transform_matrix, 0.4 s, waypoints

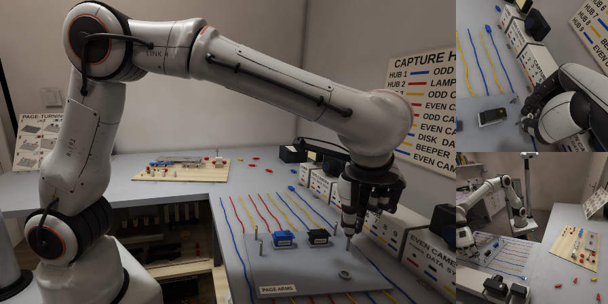R 498 -413 79, 1 0 -100, 100 6 1, 2, tips 21 54 176, 34 77 177, 9 78 177, -14 61 79, -31 60 72. Base. Camera -17 -500 380, 71 65 -27, 67 -74 0
matrix: -0.063 0.998 0.007 0.498 0.998 0.063 -0.002 -0.413 -0.002 0.006 -1.000 0.079; gripper: 0.002; thumb: 0.021 0.054 0.176; index: 0.034 0.077 0.177; middle: 0.009 0.078 0.177; ring: -0.014 0.061 0.079; little: -0.031 0.060 0.072
base: 0.000 0.000 0.000

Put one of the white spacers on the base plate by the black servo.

matrix: -0.063 0.998 0.006 0.498 0.998 0.063 -0.002 -0.413 -0.002 0.006 -1.000 0.067; gripper: 0.000; thumb: 0.022 0.064 0.173; index: 0.033 0.071 0.175; middle: 0.008 0.073 0.175; ring: -0.015 0.061 0.079; little: -0.031 0.059 0.072
